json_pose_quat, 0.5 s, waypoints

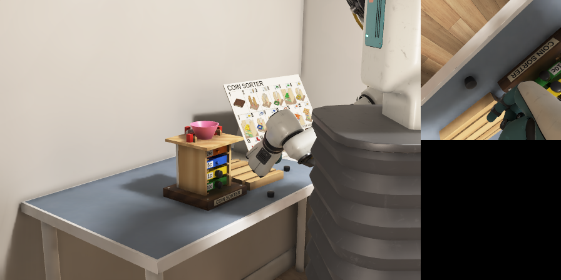R 158 -547 91, -27 -91 -32, 68 5 -73, 18, tips 15 24 124, 15 69 126, 6 44 74, -10 40 66, -22 39 59. Base. Camera 349 850 516, -1 -97 -24, -100 2 -1
{"arm": {"position": [0.158, -0.547, 0.091], "rotation": [0.117, 0.382, 0.716, -0.573], "gripper": 0.018, "thumb": [0.015, 0.024, 0.124], "index": [0.015, 0.069, 0.126], "middle": [0.006, 0.044, 0.074], "ring": [-0.010, 0.040, 0.066], "little": [-0.022, 0.039, 0.059]}, "base": [0.000, 0.000, 0.000]}

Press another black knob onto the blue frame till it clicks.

{"arm": {"position": [0.143, -0.541, 0.079], "rotation": [0.090, 0.637, 0.612, -0.459], "thumb": [0.014, 0.023, 0.124], "middle": [0.006, 0.043, 0.074], "little": [-0.021, 0.039, 0.059]}}
